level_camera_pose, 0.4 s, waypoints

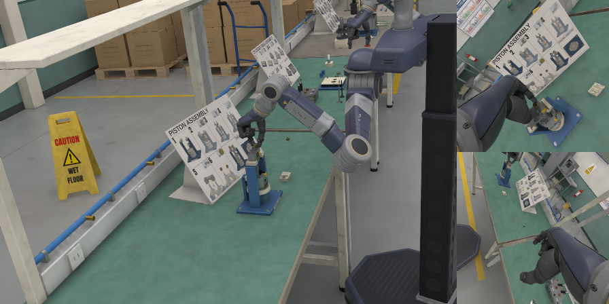R 496 521 2230, 0 100 0, -93 0 -38, 49, tips 15 3 125, 15 90 125, 6 44 74, -10 40 66, -22 39 60. L 5 659 1597, 0 100 1, 76 1 -64, 3, tips 16 -33 124, 16 -58 125, 7 -44 69, -10 -42 62, -22 -41 56. Base. Camera 874, -5 39 92, 99 13 0
R624630808500600500407500462049t500500500i500500500m500500500r500500500l500500500 L501665649500600501576501436003t500500500i500500500m500500500r500500500l500500500 B500500500

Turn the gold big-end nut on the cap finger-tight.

R624630808499600501407499462049r500499499l501500499 L501665649500600501576501436000t497488498i503513497m500500499l501500499 B500499499
